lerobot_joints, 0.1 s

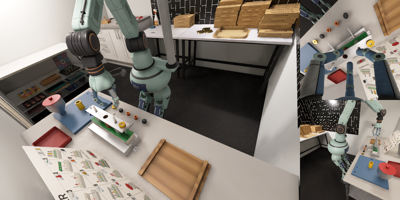R joints -27 16 101 -5 57 4, 414 206 1035, 0 -1 -100, 90 43 -1, 37, tips 0 -26 147, 23 13 147, -23 13 147. Torso joints 271. Base. Camera 633 653 1397, -54 -53 -65, -58 79 -17
{"j1.pos": -26.8, "j2.pos": 15.6, "j3.pos": 100.7, "j4.pos": -4.8, "j5.pos": 57.1, "j6.pos": 3.6, "grip.pos": 26, "thumb_x.pos": 0.0, "thumb_y.pos": -26.3, "thumb_z.pos": 146.6, "index_x.pos": 23.1, "index_y.pos": 13.1, "index_z.pos": 146.7, "middle_x.pos": -23.0, "middle_y.pos": 12.9, "middle_z.pos": 146.6, "t1.pos": 271.0, "forward.pos": 0.0, "left.pos": 0.0, "turn_left.pos": 0.0}

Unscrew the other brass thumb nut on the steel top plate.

{"j1.pos": -29.9, "j2.pos": 20.5, "j3.pos": 91.3, "j4.pos": -4.5, "j5.pos": 61.4, "j6.pos": 29.2, "grip.pos": 26, "thumb_x.pos": 0.0, "thumb_y.pos": -25.7, "thumb_z.pos": 146.5, "index_x.pos": 22.5, "index_y.pos": 13.1, "index_z.pos": 146.5, "middle_x.pos": -22.5, "middle_y.pos": 12.1, "middle_z.pos": 146.5, "t1.pos": 271.0, "forward.pos": 0.0, "left.pos": 0.0, "turn_left.pos": 0.0}
